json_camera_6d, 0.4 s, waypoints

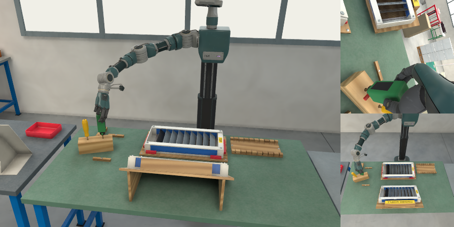R -386 25 1622, -39 85 36, 34 49 -80, 34, tips 26 24 124, 22 75 126, 6 72 125, -10 42 56, -21 38 54. Base. Camera 926, 0 -90 -43
{"arm": {"position": [-0.386, 0.025, 1.622], "rotation": [0.856, 0.187, 0.481, 0.344, 0.490, -0.801], "gripper": 0.034, "thumb": [0.026, 0.024, 0.124], "index": [0.022, 0.075, 0.126], "middle": [0.006, 0.072, 0.125], "ring": [-0.010, 0.042, 0.056], "little": [-0.021, 0.038, 0.054]}, "base": [0.000, 0.000, 0.000]}

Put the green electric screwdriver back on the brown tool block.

{"arm": {"position": [-0.386, 0.027, 1.623], "rotation": [0.857, 0.185, 0.482, 0.344, 0.490, -0.801], "gripper": 0.035, "thumb": [0.026, 0.022, 0.124], "index": [0.022, 0.076, 0.126], "middle": [0.006, 0.073, 0.125], "ring": [-0.010, 0.042, 0.057], "little": [-0.021, 0.038, 0.055]}, "base": [0.000, 0.000, 0.000]}
